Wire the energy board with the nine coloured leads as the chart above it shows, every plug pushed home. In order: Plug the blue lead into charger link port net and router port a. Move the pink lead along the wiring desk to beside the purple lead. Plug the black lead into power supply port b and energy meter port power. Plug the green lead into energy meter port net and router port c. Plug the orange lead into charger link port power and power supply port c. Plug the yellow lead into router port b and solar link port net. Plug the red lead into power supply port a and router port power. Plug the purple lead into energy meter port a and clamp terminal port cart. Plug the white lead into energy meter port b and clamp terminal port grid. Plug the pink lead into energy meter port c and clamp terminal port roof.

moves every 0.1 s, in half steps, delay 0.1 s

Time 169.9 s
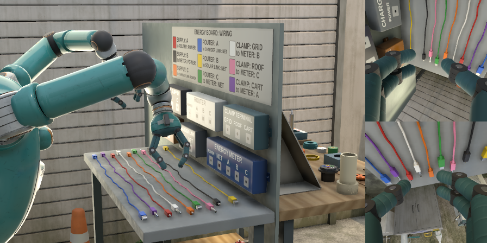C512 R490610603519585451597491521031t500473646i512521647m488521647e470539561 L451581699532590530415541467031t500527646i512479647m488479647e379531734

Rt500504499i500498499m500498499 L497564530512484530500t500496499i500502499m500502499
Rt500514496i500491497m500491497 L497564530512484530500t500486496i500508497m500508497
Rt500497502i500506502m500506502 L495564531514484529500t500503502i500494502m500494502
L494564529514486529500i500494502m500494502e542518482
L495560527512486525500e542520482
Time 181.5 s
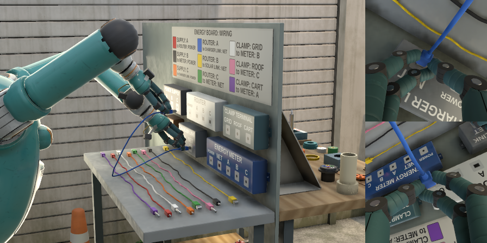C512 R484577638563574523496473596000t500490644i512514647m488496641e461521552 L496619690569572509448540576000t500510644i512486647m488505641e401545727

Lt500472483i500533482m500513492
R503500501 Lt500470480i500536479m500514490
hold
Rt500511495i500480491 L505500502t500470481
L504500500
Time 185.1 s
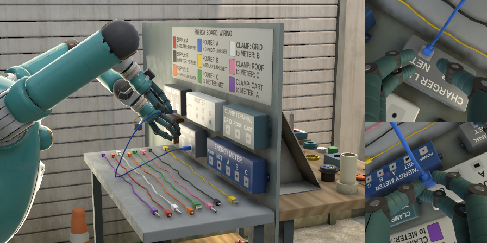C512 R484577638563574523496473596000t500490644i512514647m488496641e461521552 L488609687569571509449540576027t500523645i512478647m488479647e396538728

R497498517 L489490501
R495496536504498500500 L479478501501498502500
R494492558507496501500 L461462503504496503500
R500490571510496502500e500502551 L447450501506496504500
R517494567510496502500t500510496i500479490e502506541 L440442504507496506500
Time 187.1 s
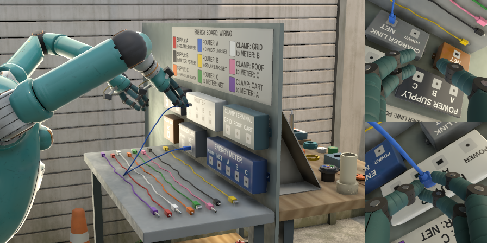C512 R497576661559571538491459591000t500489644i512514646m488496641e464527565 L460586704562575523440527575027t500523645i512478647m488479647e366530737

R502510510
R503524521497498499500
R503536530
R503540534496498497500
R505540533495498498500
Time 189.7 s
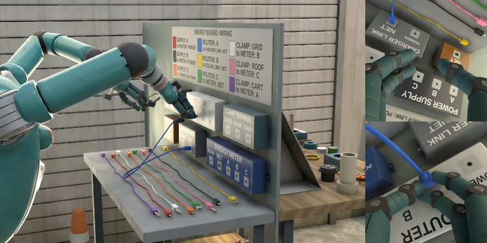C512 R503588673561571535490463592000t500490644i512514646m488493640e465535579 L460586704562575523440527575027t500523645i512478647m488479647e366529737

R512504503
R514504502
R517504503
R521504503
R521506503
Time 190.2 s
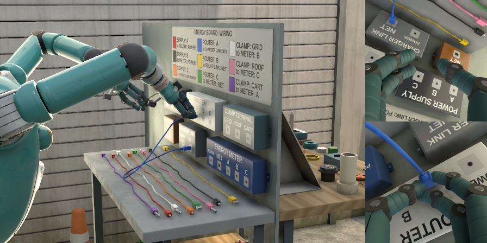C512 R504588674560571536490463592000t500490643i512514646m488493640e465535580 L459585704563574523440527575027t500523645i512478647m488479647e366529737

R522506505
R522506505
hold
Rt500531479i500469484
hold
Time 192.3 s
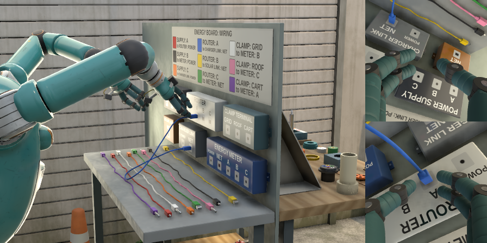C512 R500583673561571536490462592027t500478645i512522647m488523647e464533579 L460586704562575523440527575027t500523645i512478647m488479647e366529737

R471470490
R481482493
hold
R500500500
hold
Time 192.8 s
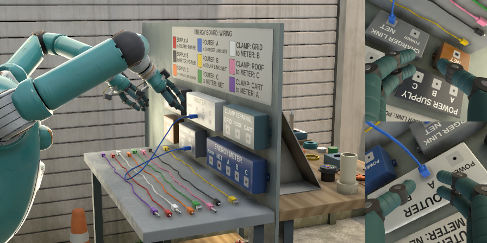C512 R494578671561571535490463592027t500478645i512522647m488522647e463528576 L460586704562575523440527575027t500523645i512478647m488479647e366529737

hold
hold
R488500494500506500500t500503499i500498499m500497499 L501504502500494500500t500497499i500503499m500502499
R473500484498514501500t500510497i500492498m500492498 L500508504500488500500t500489496i500509497m500508497
R454500473498522501500t500504499i500497499m500497499 L496512511502478499500t500496499i500504499m500503499
R439500465499530503500t500510497i500492498m500492498 L495518513502470499500t500489496i500509497m500509497
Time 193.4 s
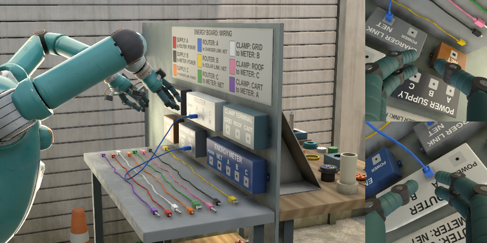C512 R490578668563572530497463593018t500483644i512518646m488517646e462527577 L460587705561574527435527571017t500517643i512483645m488483645e367529737

R437500457499536503500t500496502i500502501m500502501e476472518 L495520513500466500500t500505503i500497502m500497502e535488485
R444504452497536504500e477474517 L495520513500464500500e536488483
R465510441496536502500e487484506 L496520515500466500500t500507503e538492482
R488514433496536502500e497490493 L496522515500466500500
R502516426497538504500e501494484 L496520515500464500500
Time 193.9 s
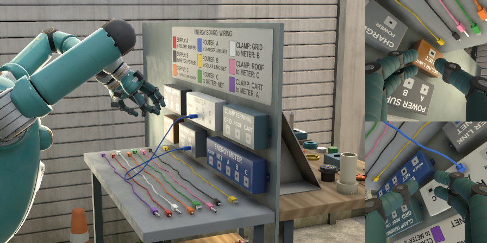C512 R477579654568573507528465589021t500481646i512518646m488518646e457521580 L458592709549574545416527547021t500520646i512481647m488481646e376527733

R509520421497538504500 L495522513501464502500
R510520420496536502500 L496522515501464502500
R511516421498536501500 L496518515500466500500
R512520423497536504500 L496520515500466500500
R518524427497536504500e510506475 L497520517502466499500
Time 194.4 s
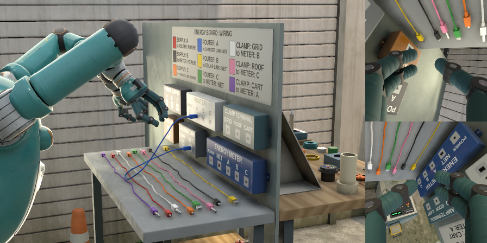C512 R479584631565574482558467575022t500480646i512519646m488519646e459521573 L456598714531575559405527516022t500520646i512481647m488481647e387528728

R527532432496536502500 L496520515500464500500
R532538436498536501500 L496520515500464500500
R534542437497538504500 L497522517500466500500
R537540438496536502500 L497522517500466500500
R540542439498536501500 L496520515500466500500
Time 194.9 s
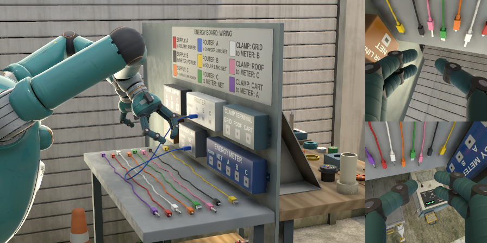C512 R487594612552575459581471551022t500480646i512519646m488519646e463525567 L455604719510574566405527484022t500520646i512481647m488481647e396530725

R540544441498536501500e516526482 L496520515500466500500e524512486
R541546443498536501500e515526484 L497520517500464500500e523512487
R543546446499534503500 L499520516500466500500e523516489
R545546450499532503500 L501524517500470500500
R544548457496528502500 L504530518500474500500
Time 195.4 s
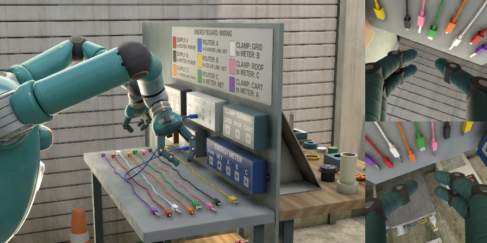C512 R498607596534575443594473521022t500480646i512519646m488519646e468534561 L454610723487574566416527454022t500520646i512481647m488481647e402534721

R542550471498520501500 L515538522500482500500
R541554485500510500500 L524546522500492500500
R541556494 L527550520
R537552498 L528550518
R527540501e505524515 L523540516
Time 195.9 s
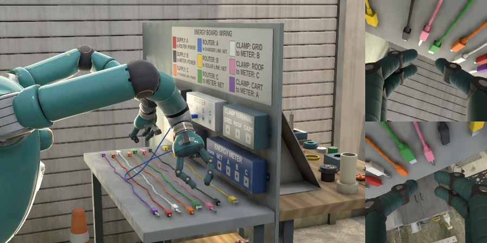C512 R509621590526574438596474509022t500480646i512519646m488519646e472545562 L459622729480574564421527444022t500520646i512481647m488481647e409543720

R520526499e502512513 L514524511
R509512500 L507510506
R502504499 L503504501
hold
hold
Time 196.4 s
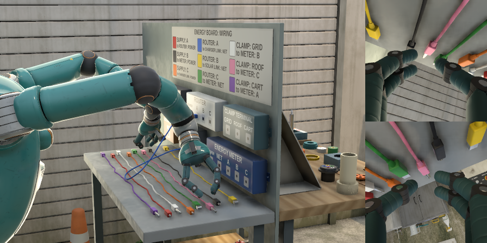C512 R513626590526574438596474509022t500480646i512519646m488519646e472549564 L462627730480574564421527444022t500520646i512481647m488481647e412548718

R502506495t500503500i500497500m500497500 L495506504t500499500i500501500m500501500
R502514490t500508497i500495498m500494498 L493512508502498499500t500495499i500504499m500503499
R504522485t500503500i500498500m500497500 L492520511t500499500i500501500m500501500
R504524485t500509497i500494498m500494498 L492524511
R504524489t500516493i500487496m500488496 L494524510
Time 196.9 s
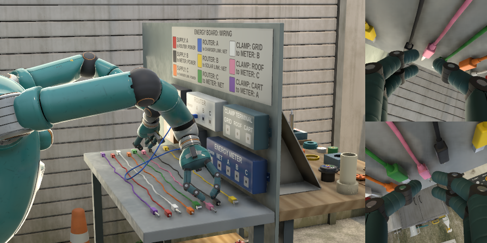C512 R513630587526574438596474509013t500485645i512516646m488515646e473550563 L460630732480574564422527444018t500518645i512483646m488482646e411549719

R502522495t500497501i500501501m500501501 L496520506
R501516497m500505502 L499514503
R502516499t500488505i500506503 L500510500
R502516499t500486506i500503501 L503508501
Rt500484506i500501500
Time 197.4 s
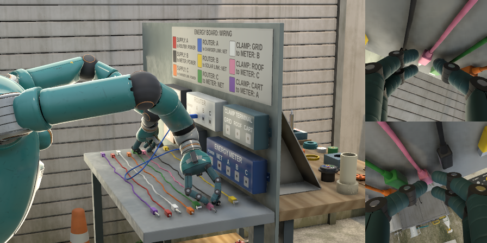C512 R514632586527574438596473509005t500493641i512516647m488515646e473552563 L459633733480574564422528444018t500518645i512482647m488482647e411552720

Rt500482507
Rt500480507i500499500 Lt500502501
Rt500486504
hold
Rt500488503 Lt500503501
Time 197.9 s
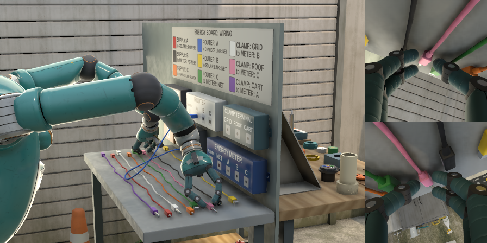C512 R514633586526574439596473509015t500483645i512516647m488515646e473553563 L459633733479574564422527444018t500517645i512482647m488482647e411552720

Rt500490503i500499500 Lt500502501i500501500m500501500
R497508499t500502501i500495500m500496500 Lt500497501i500505500m500505500
R496504502t500504500i500495500 L503504501
R499502503t500505500i500495500m500496500 Lt500496501i500505500m500505500
Rt500505500i500497500m500496500 Lt500496500i500505500m500505500
Rt500499500i500499499m500496500 Lt500495500i500505500m500505500
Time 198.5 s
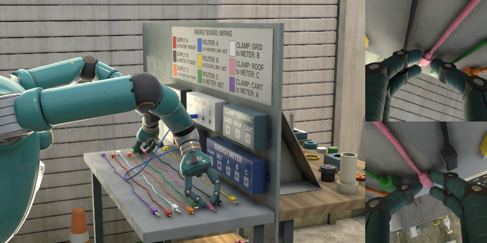C512 R513633586526574438596474509008t500487646i512512647m488511646e473553563 L459634733480574564422527444009t500513645i512487647m488487647e411552720

Rm500496500 Lt500501500i500501500m500505500
Ri500499499m500495500 Lm500505500
Rt500501500m500498500 Li500500499m500505500
Rt500516493i500488495m500490495 Lt500490496i500509496m500506497
Rt500529484i500477489m500481489 Lt500476488i500520491m500515491
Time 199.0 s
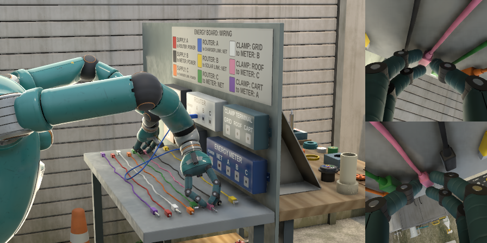C512 R514633587526574439596473509005t500487645i512512647m488506646e473553563 L460634734480574564422528444006t500513645i512488647m488493647e411552720

R500498500t500530480i500474486m500479487 L499500498t500465478i500529485m500524485
R500494500t500521487i500476488m500489493 L499496498t500466476i500532482
R495484498t500514493i500478490m500495498 L495486498t500472481i500532482m500515491e496484500
R484476494t500510496i500480492m500498500 L484476494t500479488i500530485m500509495
R464472486 L464470486t500484492i500526488m500505498
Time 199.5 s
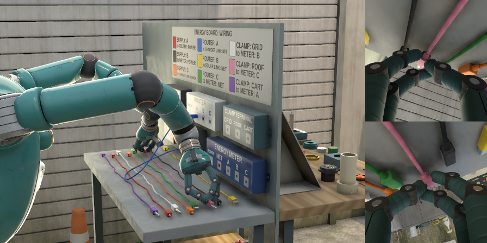C512 R513630586527574439596473509000t500492643i512513647m488498642e473551562 L459631733480574564422527444000t500506643i512486648m488503641e411550720

R444474476 L440474477t500490496i500521491m500501500
R428482470t500513494m500496498e493468466 L426482471t500489495
R416494467t500515492i500479490m500495497 L416494467t500486493i500522490m500504498e466474521
R412500464t500514494i500480491 L410502465t500482490i500525488m500507496
R412502464t500517491i500478489m500494496 L411502463t500478487i500528485m500510494
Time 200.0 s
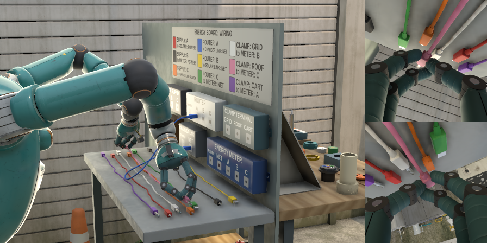C512 R494626579527574439596473510000t500492644i512513647m488498642e472544553 L440627726481574564422528444000t500508644i512487648m488502642e402542725

R417504466500502500500t500520489i500475487m500491495 L415504465t500475485i500530484m500512493
R424508470t500523486i500472485m500489493e497494484 L422508471t500473482i500533481m500514491
R437514475t500526484i500469483m500486492 L438514476t500470480i500536479m500515490
R454520482t500522487i500471485m500490494 L454520482t500471480i500536478
R470524488t500521488i500472485m500491495 L470522488t500473483i500535480m500513492
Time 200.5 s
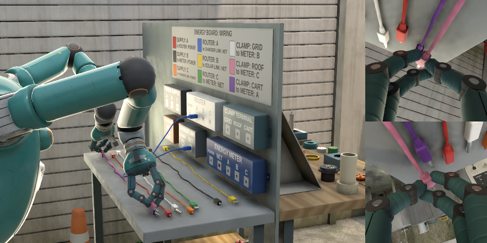C512 R474628571527574439596473509000t500493643i512513647m488496641e471542547 L419629717481574564422528444000t500506643i512487648m488504641e396541730

R480522492t500515492i500476488m500496497 L480522492t500478487i500531483m500509494
R491518495t500511495i500479490m500499499 L489518496t500484492i500527487m500505498
R497512499i500480491 L497512499t500489496i500522490m500501500
R500506500t500506498i500490497m500498500 L500506500t500494498i500511496
Rt500501500i500501500m500499500 Lt500499499i500499500m500501499
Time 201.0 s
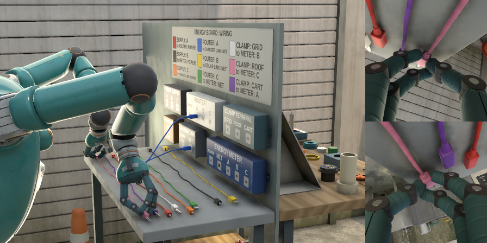C512 R470632569526574438596473509000t500491644i512513647m488498642e472545547 L415633716480574564422527444000t500508645i512487648m488503642e397545730

Rt500499500i500502500m500501500 L500502500t500500499i500498500m500499499
Rt500498499i500502499m500502499 Lt500501499i500497500m500498499
Rt500497499i500503499m500504499 Lt500503499i500497500m500496500
Rt500492500i500506499m500514502 Lt500508500i500493499m500486502
Rt500492501m500516504 Lt500509501m500483504
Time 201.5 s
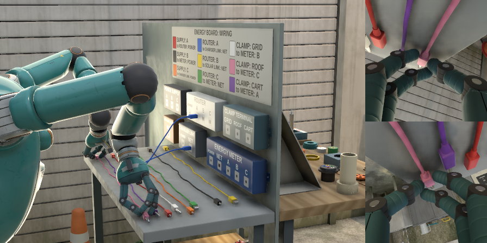C512 R470633569526574438596473509003t500488644i512517647m488500641e472546547 L415633716480574564422527444002t500511644i512483648m488501641e397545730

Ri500502500m500515504 Lt500507501i500498499m500484504
Rt500496501m500510503 Lt500506501i500501499m500490503
Lt500506502m500494502
Rm500503501 Lt500506502i500502500
Lt500506502
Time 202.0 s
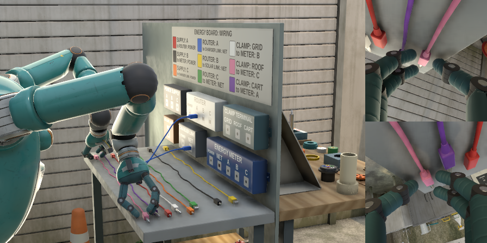C512 R470632569526574438596473509021t500481645i512520647m488518646e472545547 L416633716480574564422527444019t500517644i512480647m488482646e397545730

Rm500501500 Lt500507502
Rm500501500 L500500500m500499500
R500498500t500498501 Lt500507502
Lt500507502
hold
Lt500506502
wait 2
R500494500t500500499 L497496499
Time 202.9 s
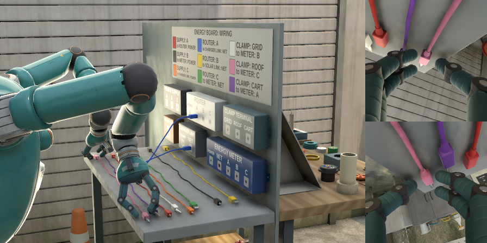C512 R470632569526574438596473509023t500479646i512520647m488519646e472545547 L416633716480574564422527444023t500521645i512481647m488481646e397544730

R501486502 L498490501e496486497
R504478505 L504480503t500502501
R512472507500498500500 L513472505500502500500t500497499
R534476521500496500500 L535476517501504502500t500495499
R557480537500494500500 L563478530500506500500
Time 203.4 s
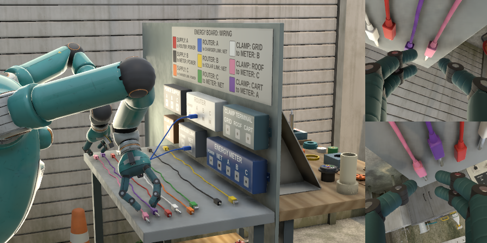C512 R472627571527574439596473510023t500479645i512520647m488519646e470542546 L418628717481574564421527445026t500524647i512481647m488481646e395541730

R576486548500492500500 L582482538500506500500
R587488556500490500500 L593484542500508500500
R589488557500490500500e504504545 L596486543500510500500e524498484
R589488557499490498500e503504547 L596488543500510500500e528500480
R588492554499490498500e503510547 L593490542499508498500e529508482
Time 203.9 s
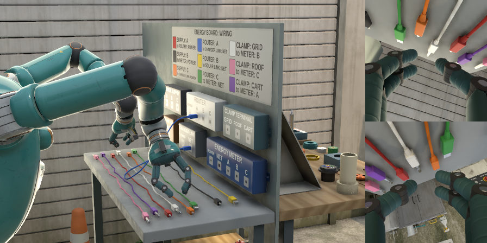C512 R495623585531574441595474517023t500479645i512520647m488519646e471542554 L442624728484574565417526450023t500521646i512481647m488481646e398540727

R584498551502492499500e499506527 L590494539499506498500e531514481
R573510543 L578508534502506499500
R561518535499498498500 L564518527
R542518524499498498500 L547518520
R527516514 L528514513
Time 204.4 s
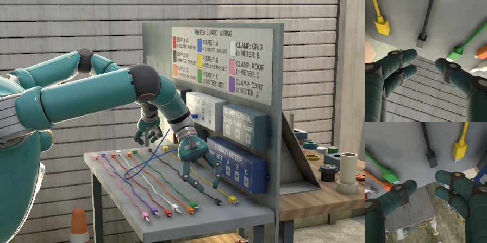C512 R515625597534574442594473521023t500479645i512520647m488519646e472548567 L463625737487574566415527454023t500521646i512481647m488481646e408545722

R514508507 L513506505
L504502500
hold
hold
hold
R504506494500498500500 L496506506
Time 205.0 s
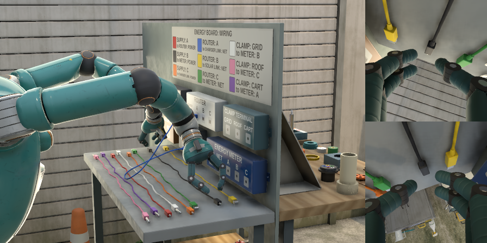C512 R518626598535574443594473522023t500479645i512520647m488519646e472551570 L466626738488574566415527454023t500521646i512481647m488481646e410548720

R506514488500496500500 L494514512498500501500
R508522485 L493522517
R509526487500498500500 L493526517
R506526490 L494526512499502498500
R504522494500498500500 L499522507e502506499
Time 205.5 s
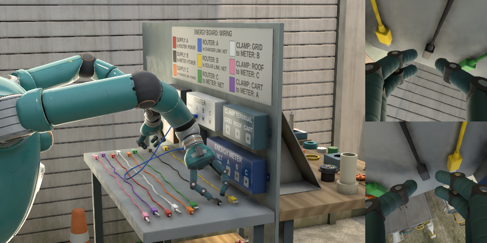C512 R519631595536574444593473524023t500479645i512520647m488519646e473553568 L464631742487574566415526454023t500521646i512481647m488481646e409550722

R501516497 L499516503500500500500
R500512500t500500501 L500512500
R500512500 Lt500501500
R503512501t500497502
Lt500504501
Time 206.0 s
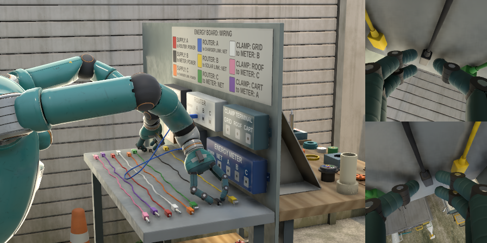C512 R519633594536574443593473525020t500483644i512520647m488519646e473554568 L464633742488574566415527454020t500518645i512481647m488481646e409551722

Rt500495503
Rt500500502i500495499m500496500 Lt500499501i500505499m500504500
R506508504t500502501i500494499m500495500 L505508502t500498501i500506500
R507506506t500503501i500494500 L507506501t500498501m500504500
Rt500503501i500495500m500495500 Lt500498501i500505500m500504500
Rt500503501i500496500m500495500 L503504501t500497501i500505500m500504500
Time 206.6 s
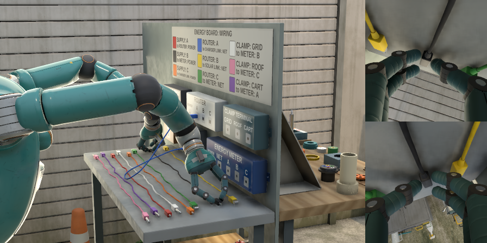C512 R520633595536574443593473525011t500486644i512514647m488515646e473554568 L464634742488574566415526454012t500514644i512486647m488485646e409551722

Rt500503501i500495500m500495500 Li500506500m500504500
Rt500498501i500499500m500495500 Lm500505500
Rm500495500 Lt500502500i500501499
Rm500495500 Lm500505500
Rt500507498i500493498m500496498 Lm500505500
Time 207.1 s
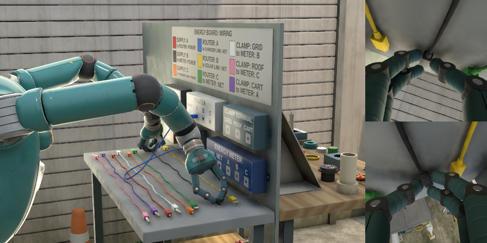C512 R520633595537574444593473525006t500488645i512513647m488508647e473554568 L465634742489574566415527455007t500513645i512488647m488491646e409551722

R500504500t500521489i500482492m500486492 L500504500m500505500
R500500500t500533479i500473486m500476486 L500500500t500487495i500512496m500509496
R497492499t500534476i500468482m500477486 L497494499t500473486i500522490m500519489
R489478496t500528481i500469483m500484490 L488482494t500465476i500530483m500526483
R474466492t500522487i500472485m500490494 L477468489t500473483i500527485m500516490
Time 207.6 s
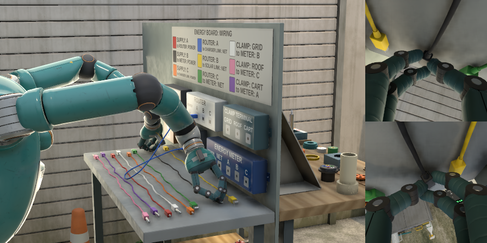C512 R520632595536574444593473525000t500494643i512514647m488497641e473554568 L464633742488574566415527455000t500508643i512488647m488502642e409551722

R447462487t500516491i500476488m500494497 L456460477t500480489i500526487m500509495
R424462481t500511495i500480491m500498499e493456466 L434460469t500487494i500523490m500504499
R410468474t500513494i500479491m500497499e490454465 L420468463t500488495i500521490m500503499
R404478470t500517491i500476489m500493497e491464467 L412478460t500484492i500524489m500506497
R400484468t500521488i500474487m500490495e493474470 L408484460t500479488i500527486m500510494
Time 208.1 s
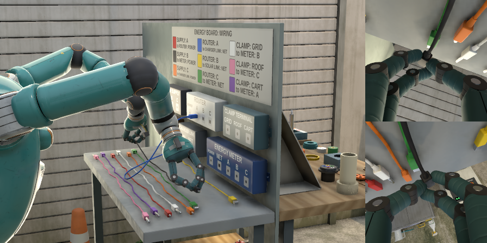C512 R501622590537574444593473525000t500492644i512514647m488498642e471543559 L448623734489575566415527455000t500509644i512487647m488503642e399542727

R403486469499498503500t500524485i500471485m500488493e492476473 L406486461t500476485i500529484m500512492e456480519
R405488468498488501500t500527482i500469482m500486491 L406488461t500473483i500532482m500514491e460478514
R409484472500480500500t500530479i500466480m500484489 L412482460501500502500t500471480i500534480m500516490
R424478481500472500500t500529480 L427478464501506502500m500515490
R446468493498468501500i500465480 L450472470499512503500i500535479
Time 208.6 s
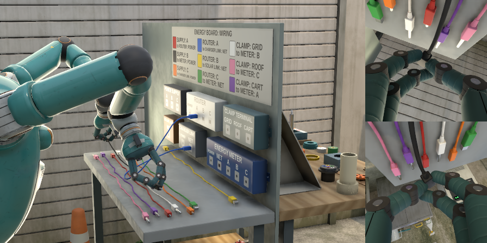C512 R475618582543574449589473536000t500494643i512514647m488496641e469536552 L423618723490574566414527456000t500507643i512487647m488505641e387536732

R477448513498466501500t500527483i500466481m500487492 L483456477500520500500t500472481
R502440532498464501500t500524486i500469483m500489493 L510446484500528500500t500474483i500534480m500513491
R519448549500464500500t500518490i500473486m500493496 L527444492500534500500t500479488i500530484m500509495
R531464561500464500500t500513494i500477489m500497499 L534446502501534502500t500484492i500526487m500505497
R538480570500464500500t500511496i500479491m500499500 L539450512501534502500t500490496i500521490m500501500
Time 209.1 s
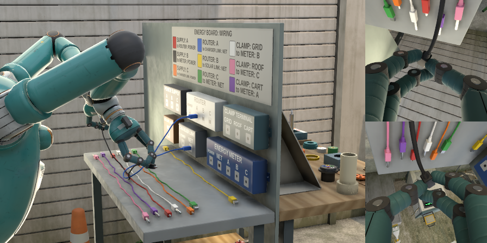C512 R473604590558574466572472564000t500493643i512514647m488496641e465527549 L423605719507574567406528479000t500508643i512487647m488505641e379530734

R542490575499464498500t500511495 L544452519500536500500
R543494577499464498500e501500521 L546454522499536498500e452494510
R543496577500464500500t500517491i500478489m500495497e501500520 L545456525502536499500
R543494577500462500500t500521488i500475487m500492495 L545456525502536499500
R542496575499462498500t500524486i500472485m500489493 L546454527500536500500
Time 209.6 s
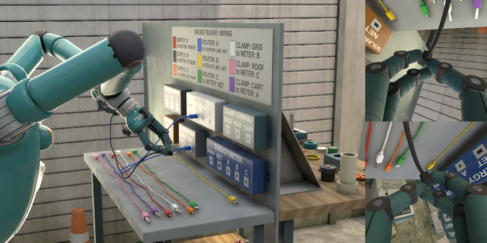C512 R486602611566574488546473585000t500492644i512513647m488497642e465527554 L436591724528574561404527511000t500509644i512488647m488504642e366529736

R543498568499464498500t500526484i500469483m500487492 L546454527500536500500
R545506558500464500500t500529480i500467480m500486490 L545456525501536497500
R544514546502462499500t500530479i500465479m500485490 L547456524501536497500
R543520535502462499500m500485490e507516481 L547460524500536500500
R545522529500464500500t500529480 L544472523500536500500
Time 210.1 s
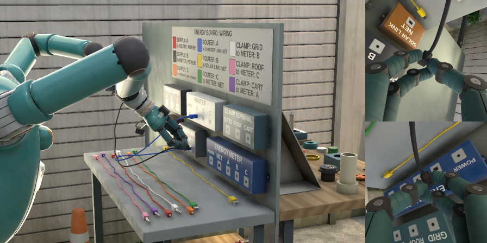C512 R498603628567573512513473595000t500494643i512513647m488495641e467531554 L449579731548573548414528542000t500509644i512488647m488504642e356532739

R542520529499466498500 L543484521502536499500
R533518522499474498500 L543496521502536499500
R521510512502484499500t500527483i500465480m500487492 L543502520500536500500
R509504505502492499500t500522487i500469483m500491494 L540504519500534500500
R503502501t500517491i500473486m500495497 L537502518501532497500e500500500
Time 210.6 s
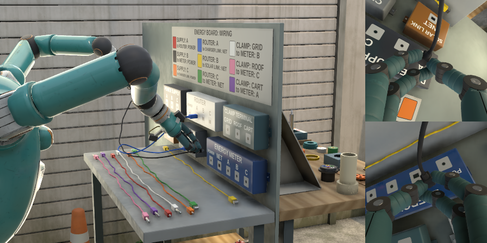C512 R507608635563573527490473596000t500493643i512513647m488495641e469535551 L462576737561573530433528569000t500509644i512488647m488504642e354534740

Rt500511495i500478489m500499499 L529502515501526497500
Ri500478490m500499500 L518500509502516499500
L509502505500508500500
hold
hold
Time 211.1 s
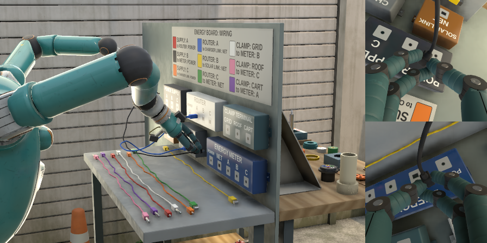C512 R507608635563572528490472596000t500492644i512513647m488497642e469536550 L467577739566573520446528579000t500509644i512488647m488504642e355534740

hold
R502510510500498500500 L506510495
R504522518500496500500 L515520490502502499500
R504534527500496500500 L522532485502504499500
R507540532500496500500 L525536483
R508538531500496500500 L526536485500504500500
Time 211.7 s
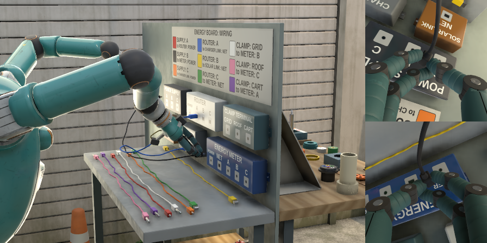C512 R507612638563572529488473595000t500492645i512513647m488497642e470539554 L470581737566572519447528580000t500509644i512488647m488504642e358534740

R511530528500496500500 L526528490
R511518519 L520516495
R511508510 L516506501
R511500504 L512500503
R511498504e498494505 L509498505
